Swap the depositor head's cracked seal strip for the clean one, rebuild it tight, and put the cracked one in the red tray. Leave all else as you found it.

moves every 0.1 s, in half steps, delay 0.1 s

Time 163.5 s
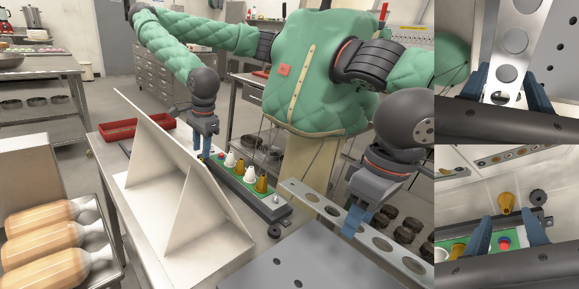C528 R495593405500600499442501582044e430503508 L571582326500600500419500442052e697527321

R501514502
R501532502
R502550503503500501500
R502558503
R502550503
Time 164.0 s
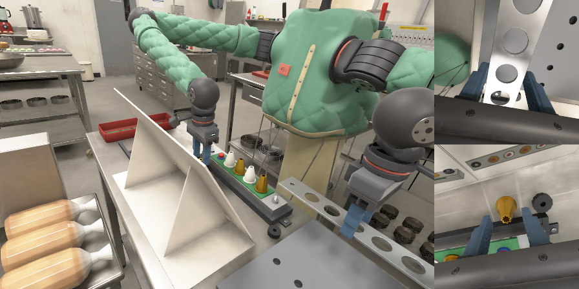C528 R495602405500600501442499582044e430507506 L571582326500600500418500442052e697527320

R502532503
R501512502
hold
hold
R499498503500500500479
hold
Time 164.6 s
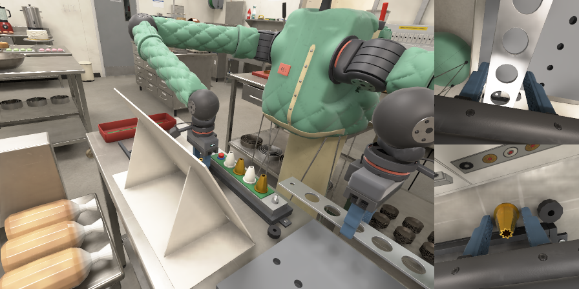C528 R495608405500600501442499582044e430512505 L571581326500600500418500442052e697527321

hold
hold
hold
hold
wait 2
R502476503e501486497
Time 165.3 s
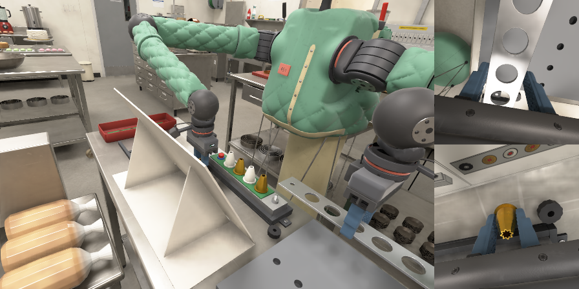C528 R495608405500600501442499582028e430512505 L571582326500600500418500442052e697527320

R502454503e501474502
R507428505498508501500e501464506
R516414507498520501500e505458501
R537428513499548498500e506462494
R556458521499576498500e508482482
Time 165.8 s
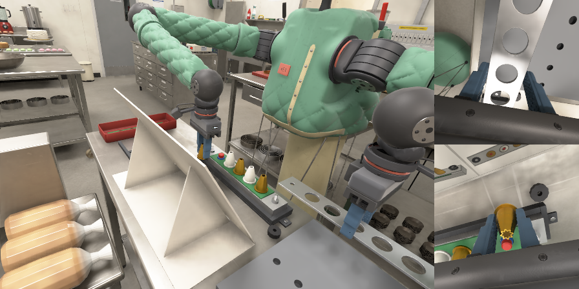C528 R497593405499600500453500588028e430503507 L571581326500600500418500442052e697527321

R561480523500584500500e507492475
R559494522500580500500e508498470
R540512514500554500500e504510475
R521526509499528498500e502522480
R506528506499510498500e500522488
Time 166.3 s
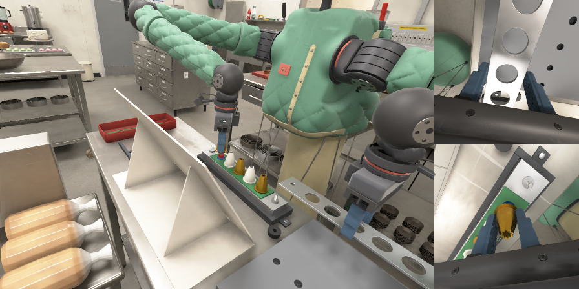C528 R511591410499600500514500599028e432500502 L571582326500600500418500442052e697527320

R500522504
R501518502
R501516502500500500516
R502508503
hold
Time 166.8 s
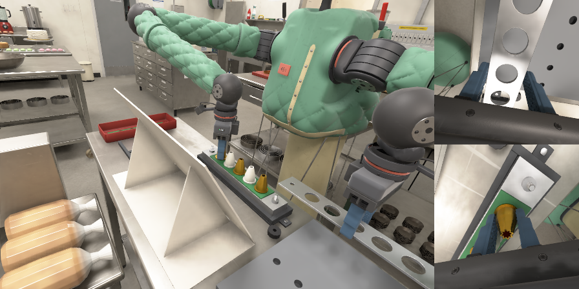C528 R511598410500600500516500599028e432504501 L571582326500600500418500442052e697527320

hold
R501498502
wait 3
R499478503 L489494520
R498456504500498500500 L474494540
R486440508500484500500 L458492563
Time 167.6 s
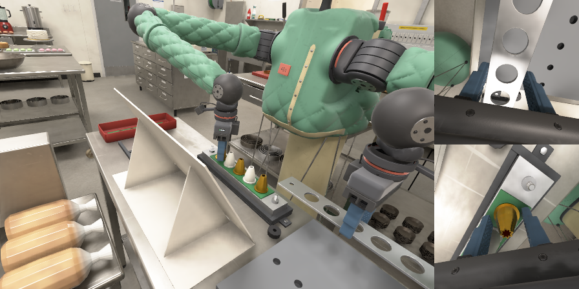C528 R511596410500600500516500599044e432503501 L570582327500600500419500442052e696526320

R468440513500468500500 L448492578
R444466518500442500500e489488550 L443494586
R425498522500422500500e485506559 L444494583
R422520524500418500500e485522555 L444494583e395444466
R430528522501424502500 L442494584e384442467
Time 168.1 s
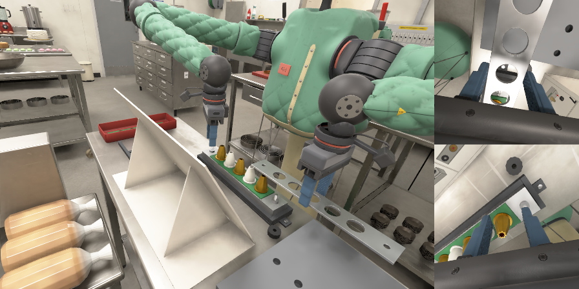C528 R499587413500600500475500597044e429498513 L556582347500600499419500442052e676514310

R448526518499442503500 L439492588e370446470
R466520513498462501500 L440494589e369448476
R483508507500480500500 L442494588e367450484
L441492587e363460491
L441492587e358464498
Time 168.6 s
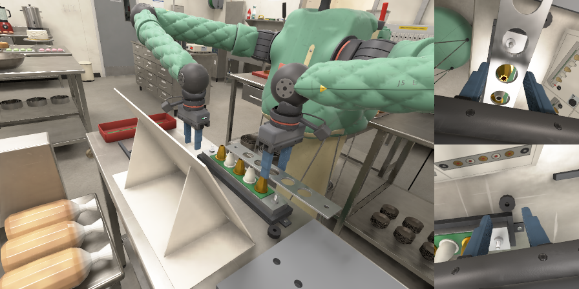C528 R487593417500600500434500575044e427503523 L540582370500600500419500442052e643500303

L441496587e361466506
L449504575e377478510
L460518560e397496513
L476528534e434510505
L492534514e464518502
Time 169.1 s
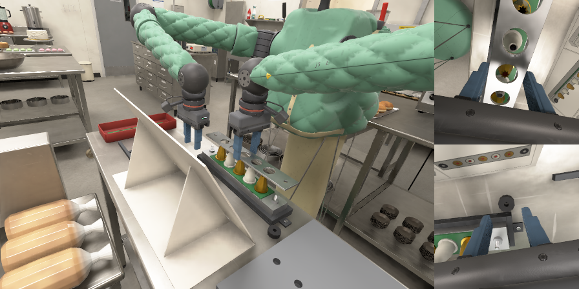C528 R486593417500600500434500575044e427502522 L525584390500600500419500442052e609492304

L501532502
L503524501
L501512502
hold
hold
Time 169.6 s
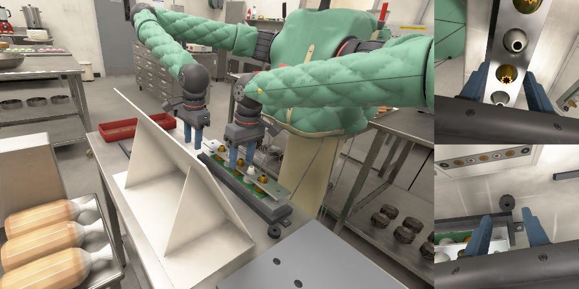C528 R487593417500600500434500575044e428502522 L524593391500600500418500442052e604496304

hold
hold
R501498502 L501496502500502500500
L501500502
L501502502
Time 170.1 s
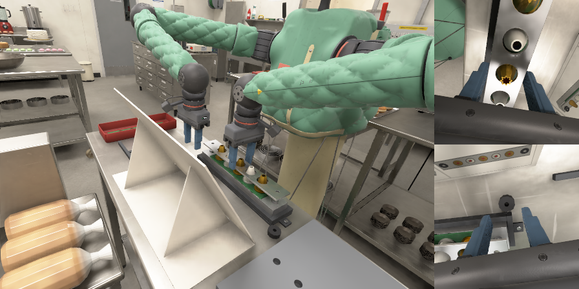C528 R487593417500600500434500575044e427502522 L524593391500600500418500443052e604496304

L501504502
L502506503
L502506503
L499506503
L499506503
